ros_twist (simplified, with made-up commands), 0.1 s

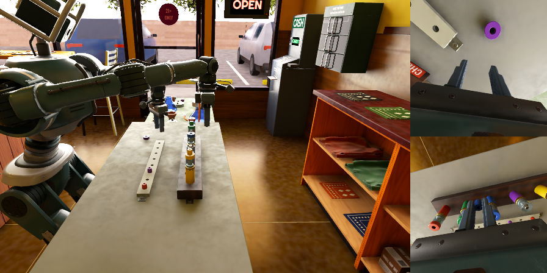R 564 32 173, 1 0 -100, 0 -100 0, 15. L 342 281 50, 0 0 -100, -56 83 0, 45. Base. Camera 530 -881 506, 3 92 -40, 100 -2 2

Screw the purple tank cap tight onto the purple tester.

right_twist: {linear: {x: 0.000, y: 0.000, z: 0.000}, angular: {x: 0.00, y: 0.00, z: 0.00}}
right_gripper: {position: 0.000}
left_twist: {linear: {x: 0.000, y: 0.000, z: 0.000}, angular: {x: 0.00, y: 0.00, z: 0.00}}
left_gripper: {position: 0.045}
cmd_vel: {linear: {x: -0.049, y: -0.023}, angular: {z: 0.00}}
